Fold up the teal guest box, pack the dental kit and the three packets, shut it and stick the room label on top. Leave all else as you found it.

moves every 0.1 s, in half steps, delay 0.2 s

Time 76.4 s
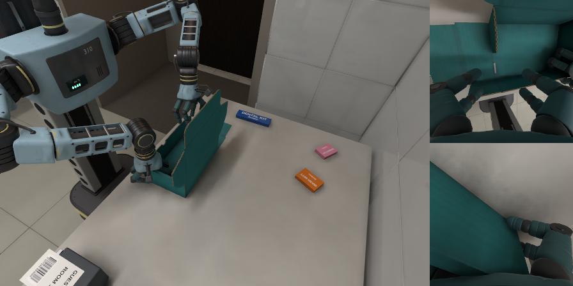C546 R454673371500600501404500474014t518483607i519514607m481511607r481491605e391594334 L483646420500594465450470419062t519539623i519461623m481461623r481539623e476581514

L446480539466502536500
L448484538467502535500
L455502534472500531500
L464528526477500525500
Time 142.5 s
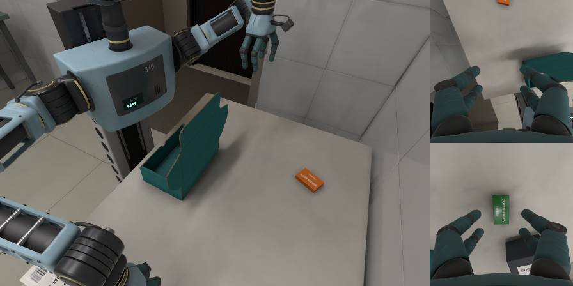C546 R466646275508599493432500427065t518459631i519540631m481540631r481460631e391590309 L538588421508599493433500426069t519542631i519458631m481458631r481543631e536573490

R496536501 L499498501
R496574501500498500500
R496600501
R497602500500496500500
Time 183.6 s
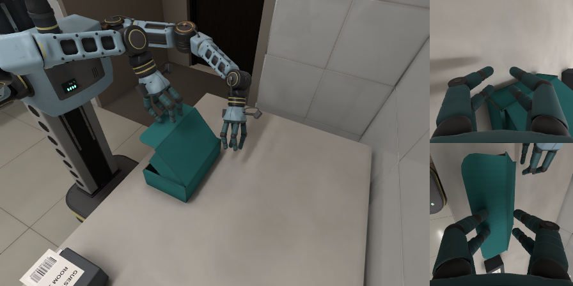C546 R471617389537591480579458456039t519472631i519527631m481527631r481472631e392559352 L523652393496579439449446433025t518521631i519480631m481479631r481521631e476598485

L457508443
hold
L490500494500500500500
Rr500499500
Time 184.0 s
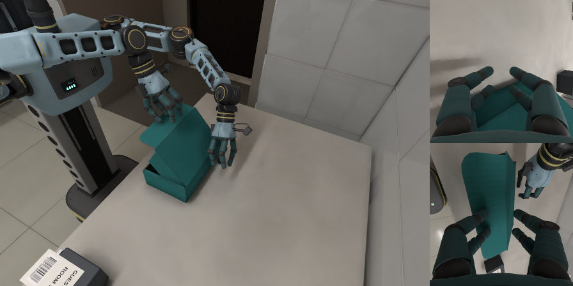C546 R471617389537591480579458456039t519472631i519527631m481527631r481473631e392558352 L513655376495579438450445433025t518521631i519479631m481479631r481521631e474599473

hold
R498500496500498500500 L489500501500502500500
R501502490500494500500 L478500501502504499500
R500508488499494498500 L471500502
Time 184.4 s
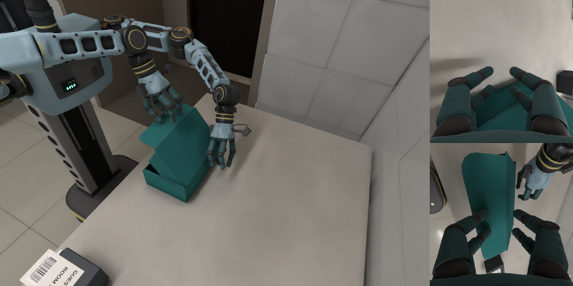C546 R471617389537591480579458456039t519472631i519527631m481527631r481473631e392558352 L512655375495579438450445433025t518521631i519479631m481479631r481521631e473598473

R496514493498496496500r500499500 L472498504
R490520499497498495500t500501500 L478498505500502500500
R490524503497498495500
R490528503496500493500
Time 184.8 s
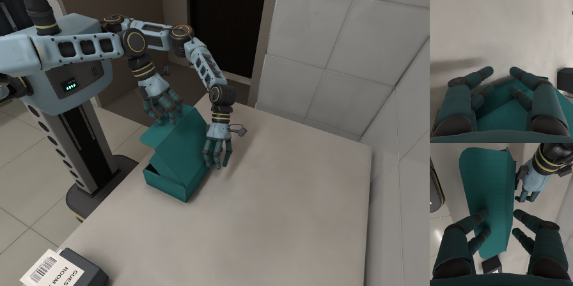C546 R471618388538590480580457458038t519473631i519527631m481527631r481473631e392558350 L508655375495579439449445434025t518521631i519479631m481479631r481521631e474597474

R492532502494500489500r500498500
R492536502492500486500
R494540501491500484500
R498540501491500484500t500499500
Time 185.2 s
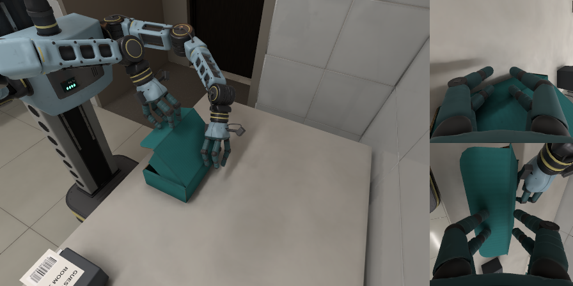C546 R470623388542588478578452460038t519473631i519527631m481527631r481473631e392559350 L507655376494579439448445434025t518521631i519479631m481479631r481521631e474597476

R502542499491500484500
R505540497490500482500t500500501
R505540497490500482500r500501500
R504538498490500482500e510506515
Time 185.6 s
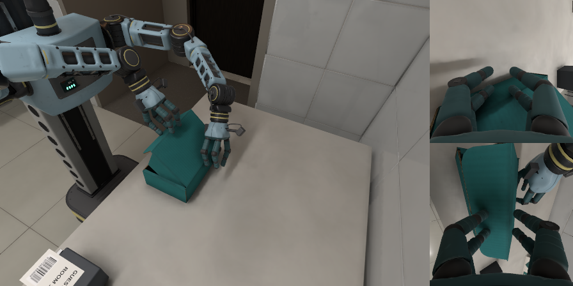C546 R470629388550583474574444462039t519472631i519527631m481527631r481472631e392559350 L507655376494579439448445434025t518521631i519479631m481479631r481521631e474597475

R500538500493500483500e511506517
R496540500490500482500
R493542504490500482500
R487544505491500484500
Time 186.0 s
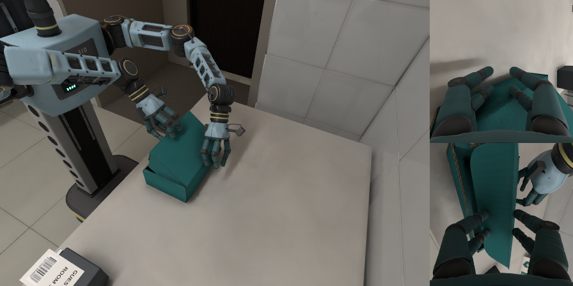C546 R471635388557577471568436465038t519473631i519527631m481527631r481473631e394560352 L507655376494579439448445434025t518521631i519479631m481479631r481521631e474598476

R483544507493500488500
R483534507500500500500t499500500
R485512506509500516500
R489496504515502531500
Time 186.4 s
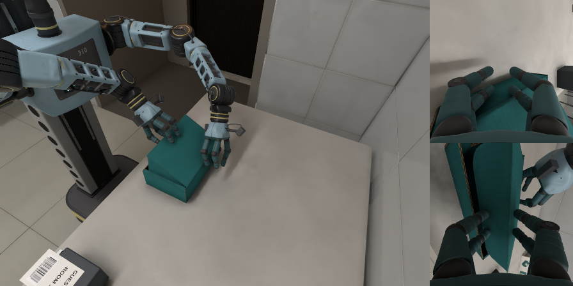C546 R469642389563571468563429468039t519473632i519528631m481528631r481473631e396561354 L507655376494579439448445434025t518521631i519479631m481479631r481521631e474598476

R490494503519502540500m500498500
R489498506523500542500t500501499i500497499m500497500 Lm500500501
R489506506524500544500
R489514506521500539500t501500500i500496499m500496500 Lm500501500
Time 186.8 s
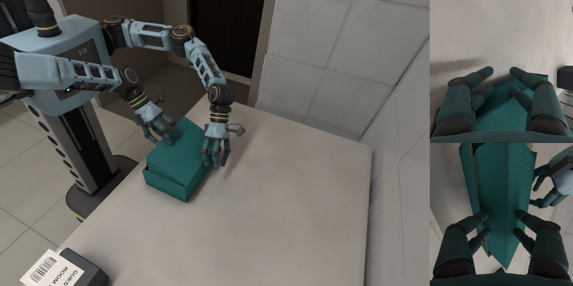C546 R467643390550582473573443463040t518473632i519530631m481529631r481473631e396562353 L507655376494579439448445434025t518521631i519479631m481479631r481521631e474598476

R490522508515500528500m500496500 Lm500500499
R490530508510498518500i500496500
R489536506m500496500
R491536505
